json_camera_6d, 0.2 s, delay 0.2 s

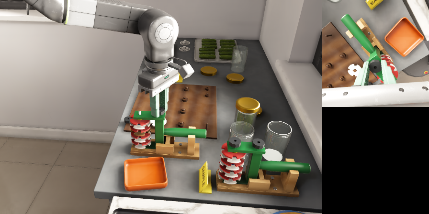R -4 6 801, 1 83 55, -61 44 -66, 25. Base. Camera 596, -1 -83 -55
{"arm": {"position": [-0.004, 0.006, 0.801], "rotation": [0.791, 0.332, -0.514, -0.611, 0.439, -0.658], "gripper": 0.025}, "base": [0.000, 0.000, 0.000]}

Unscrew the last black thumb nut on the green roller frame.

{"arm": {"position": [-0.005, 0.006, 0.801], "rotation": [0.990, -0.083, 0.113, 0.140, 0.543, -0.828], "gripper": 0.020}, "base": [0.000, 0.000, 0.000]}
